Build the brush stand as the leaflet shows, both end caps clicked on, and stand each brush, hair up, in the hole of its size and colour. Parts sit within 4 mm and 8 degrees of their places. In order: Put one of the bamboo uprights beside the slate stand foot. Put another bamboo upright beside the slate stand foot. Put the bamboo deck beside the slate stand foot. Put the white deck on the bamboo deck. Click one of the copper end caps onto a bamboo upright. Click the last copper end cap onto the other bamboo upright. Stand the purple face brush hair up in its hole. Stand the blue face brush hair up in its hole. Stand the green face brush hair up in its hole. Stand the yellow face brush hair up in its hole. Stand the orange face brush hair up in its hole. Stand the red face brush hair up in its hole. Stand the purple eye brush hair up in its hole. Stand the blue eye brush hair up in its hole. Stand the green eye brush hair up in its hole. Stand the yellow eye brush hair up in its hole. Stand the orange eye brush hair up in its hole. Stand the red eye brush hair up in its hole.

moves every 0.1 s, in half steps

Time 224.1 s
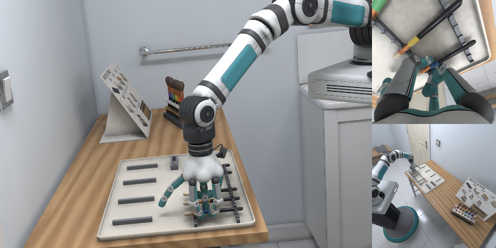C515 R499637547500600501502501400019t500485647i480507593m511514646r489516648l391465631e570522599

Rt500503500
Rt500503500m499499500r501499500
Rt500503500m499499500r501498500
Rt500503500m499499500
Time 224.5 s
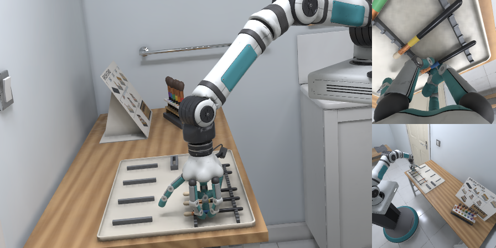C515 R499637547500600501502501400014t500489647i480507593m510513646r490514648l391465631e570521599

Rt500503500m499499500
Rt500503499r501499500
Rt500503499m499499500r501499500
hold
Rt500503499m499498500
Rm500498500r501498500
hold
R502492501t500504499
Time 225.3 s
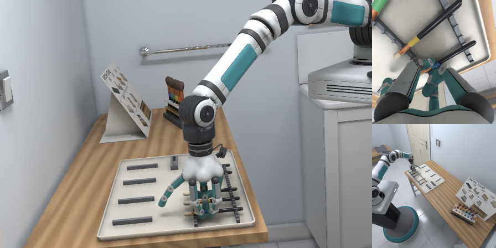C515 R499637547500600501502501400012t500490648i480507593m509513647r491513649l391465631e570521599

R503482502
R503470509t500505498
R504460519
R505454542499502502500
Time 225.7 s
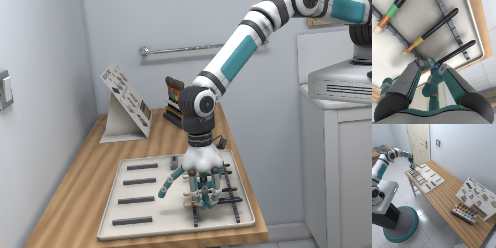C515 R499630550500600500502500400012t500491648i480507593m509513648r491514649l391465631e571516600

R507452563499504504500
R510456587499506504500
R511462604501506506500
R509464613500506507500
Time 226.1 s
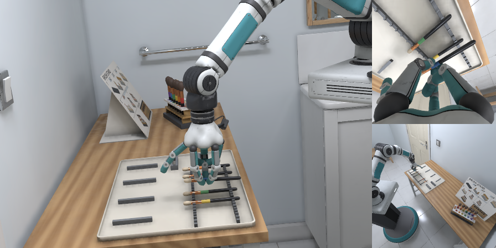C515 R501622569495600500497500400012t500491648i480507593m509513648r491514649l391465631e574500610

R510466616499508509500
R511468617499508512500
R510468616499508512500
R510468616498510513500
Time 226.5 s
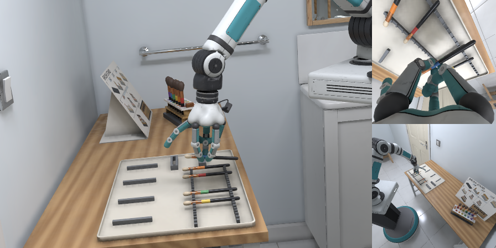C515 R502615594487599499491497400012t500491648i480507593m509513648r491514649l391465631e580486623

R510470616498512513500
R510472616500512514500
R507472617500512517500
R507472617499512519500
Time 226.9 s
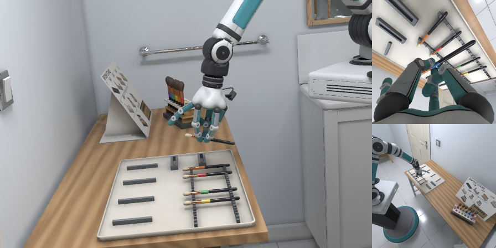C515 R503609619475597499483494402012t500491648i480507593m509513648r491514649l391465631e587476635

R507472617500512517500
R508474615500514517500
R506476614501514520500
R505478615501514520500
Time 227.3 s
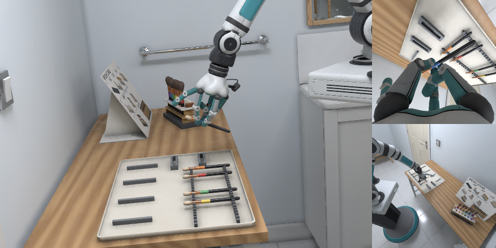C515 R503604644462592501474491404012t500491648i480507593m509513648r491514649l391465631e594470646

R505478615501514520500
R504478617504516519500
R504480617505516521500
R501480618505516521500
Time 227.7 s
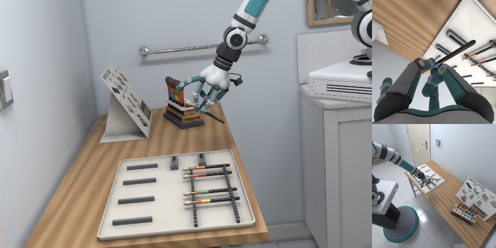C515 R503600669449586508465488407012t500491648i480507593m509513648r491514649l391465631e599467654

R502480620505514521500
R501480625507514522500
R501482625510514521500
R501482625510514521500
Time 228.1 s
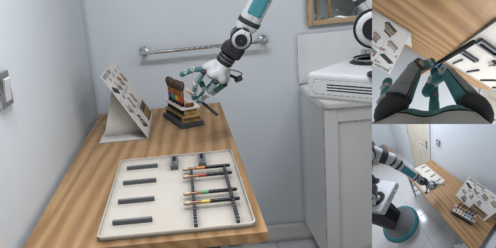C515 R502596694438576518458487410012t500491648i480507593m509513648r491514649l391465631e600467662

R500484624511514522500
R498486623512514521500
R499488621514514519500
R498488620514512522500
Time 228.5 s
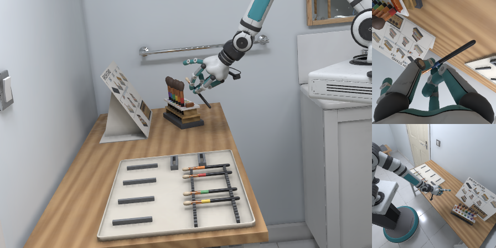C515 R501594721429564530452487414012t500491648i480507593m509513648r491514649l391465631e598470671

R496490619514510522500
R496492619515510520500
R494492618517508521500
R494494618518508522500
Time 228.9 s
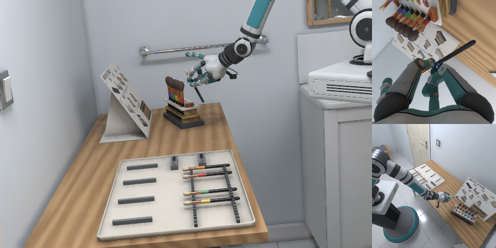C515 R499592747422548540449488415012t500491648i480507593m509513648r491514649l391465631e594477683

R494496618518508522500
R493498616520506521500
R491498615521506522500
R490500617525504524500
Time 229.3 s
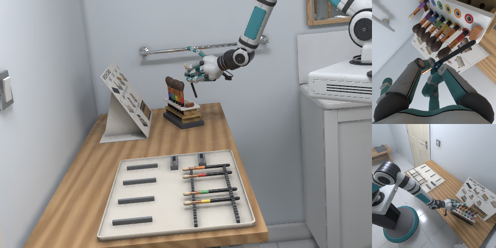C515 R496591772418529549447492416012t500491648i480507593m509513648r491514649l391465631e591489697

R490502617525504524500
R489504611526504523500
R485506599524502521500
R480514581519502518500
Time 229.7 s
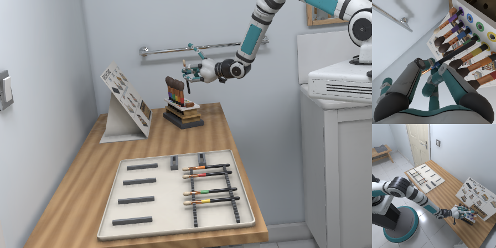C515 R493592796416506554446498416012t500491648i480507593m509513648r491514649l391465631e588507710

R476518563514502512500
R472520541508502506500
R471518524
R478514511
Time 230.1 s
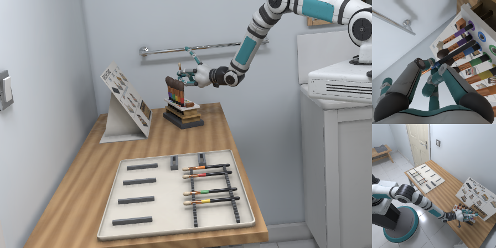C515 R487596804416500555445501416012t500491648i480507593m509513648r491514649l391465631e585522715

R488508506
R496502502
hold
hold
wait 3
